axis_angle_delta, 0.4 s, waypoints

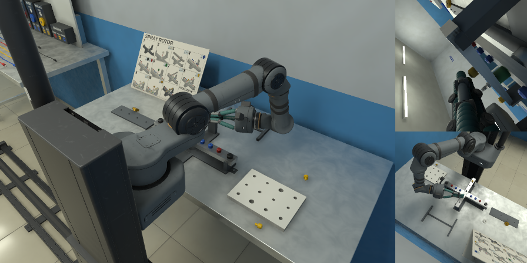R 463 112 129, -38 92 -10, 8 -8 -99, 3. Base. Camera -276 -479 777, 61 51 -61, 64 -77 -1

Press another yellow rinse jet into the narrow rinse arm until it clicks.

position: 0.0 -0.1 -0.9; rotation: -0.03 -0.34 -0.94 0.1; gripper: 0.6
base: 0.0 0.0 0.0
